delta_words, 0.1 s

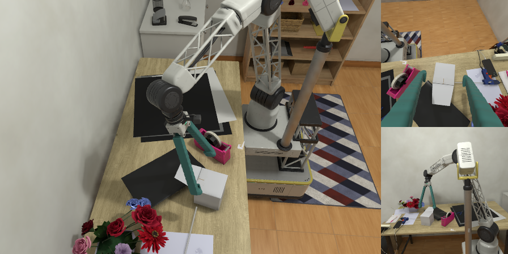R 49 1010 618, 33 94 -11, -34 1 -94, 166. Camera 1206, 0 76 65, 100 0 0

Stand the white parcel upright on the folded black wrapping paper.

R right 11 down 36 near 3 tipaway 0 close 4
